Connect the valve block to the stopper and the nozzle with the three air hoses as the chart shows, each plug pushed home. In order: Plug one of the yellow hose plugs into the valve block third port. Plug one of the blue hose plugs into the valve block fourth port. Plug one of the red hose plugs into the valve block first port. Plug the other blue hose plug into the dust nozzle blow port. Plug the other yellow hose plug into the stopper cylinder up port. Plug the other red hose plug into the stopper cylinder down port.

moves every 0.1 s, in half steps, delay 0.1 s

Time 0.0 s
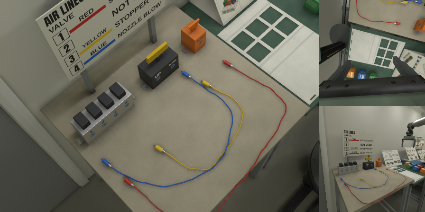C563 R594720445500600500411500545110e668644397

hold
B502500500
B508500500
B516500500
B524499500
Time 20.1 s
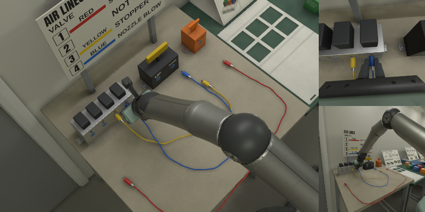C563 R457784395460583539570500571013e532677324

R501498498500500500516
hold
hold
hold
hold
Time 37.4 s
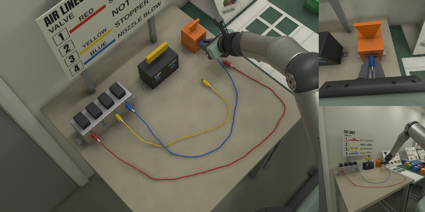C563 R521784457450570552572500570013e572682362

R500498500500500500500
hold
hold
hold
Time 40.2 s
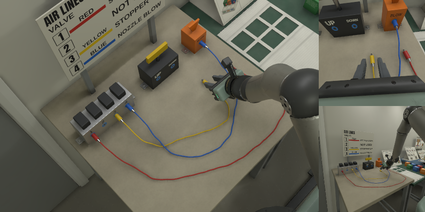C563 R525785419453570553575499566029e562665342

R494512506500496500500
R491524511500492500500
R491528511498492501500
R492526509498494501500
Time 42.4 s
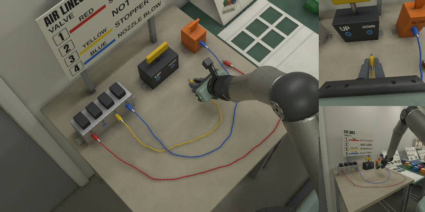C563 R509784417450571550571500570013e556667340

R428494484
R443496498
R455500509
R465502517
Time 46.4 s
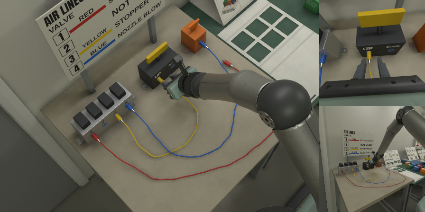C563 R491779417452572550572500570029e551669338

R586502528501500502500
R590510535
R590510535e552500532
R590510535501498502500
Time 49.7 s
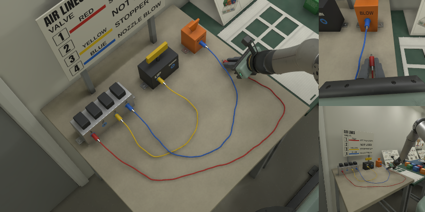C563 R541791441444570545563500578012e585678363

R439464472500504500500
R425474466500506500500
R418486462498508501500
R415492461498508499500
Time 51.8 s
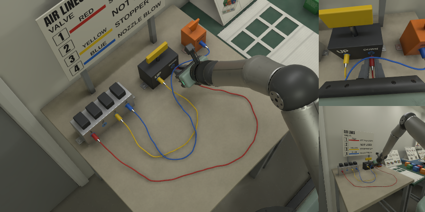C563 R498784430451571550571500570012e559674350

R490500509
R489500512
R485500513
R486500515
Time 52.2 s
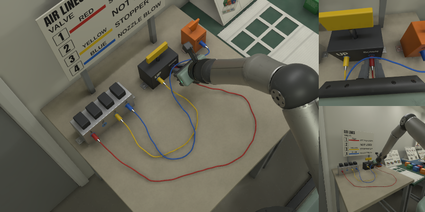C563 R497783431451572550571500570012e560675351

R484500515
hold
hold
R494498506
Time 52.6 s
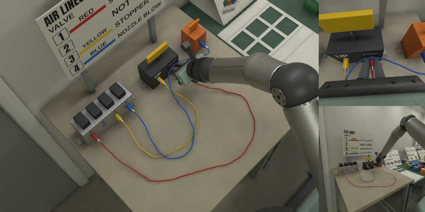C563 R496784432452572550571500570012e561676352

R496498501
R499498498
R501498498
hold
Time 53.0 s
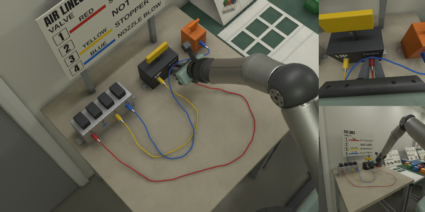C563 R496784432451571550571500570012e560676352

hold
R500500500
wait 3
R500500500500500500516
hold
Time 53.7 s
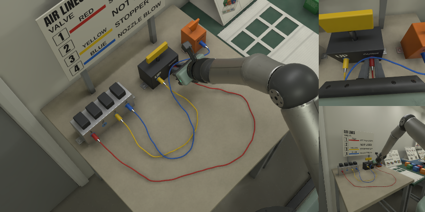C563 R496784432451571550571500570012e560676352

hold
hold
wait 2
R511482486
R522464470500500500540
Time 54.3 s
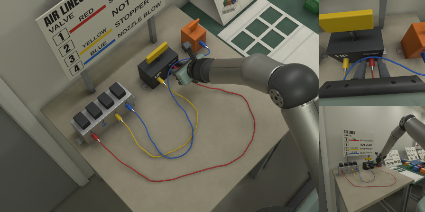C563 R496784432451571550571500570028e560676352

R530446455500500500540
R533438444498500499540
R532430432498500499540
R527430425499500498521
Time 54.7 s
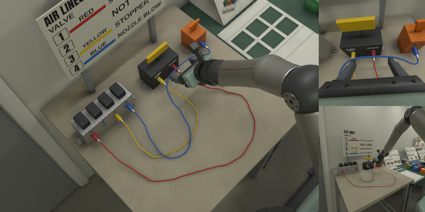C563 R502773423451571550571500570089e565664343

R524434426499500496500
R521440433497502497500
R518454449
R510470464
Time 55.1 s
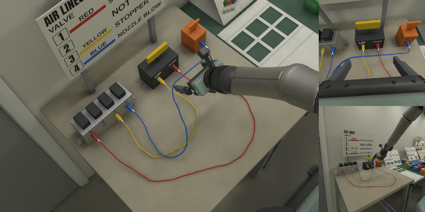C563 R508758408452572550572500569110e574651328

R506486484
hold
hold
hold
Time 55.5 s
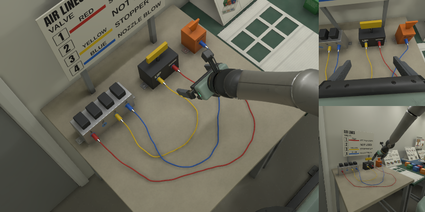C563 R510754403453573550572500569110e578648323

hold
hold
hold
hold
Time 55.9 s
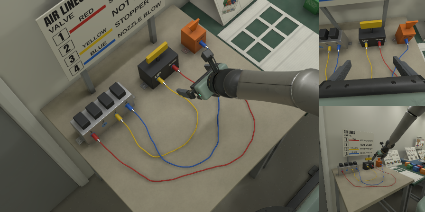C563 R510754403453573550572500569110e578648323

hold
hold
hold
hold
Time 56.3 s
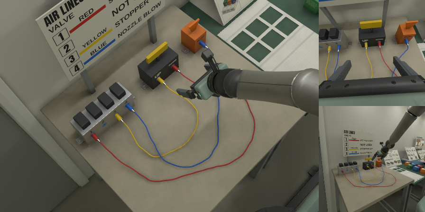C563 R510754403453573550572500569110e578648323

done
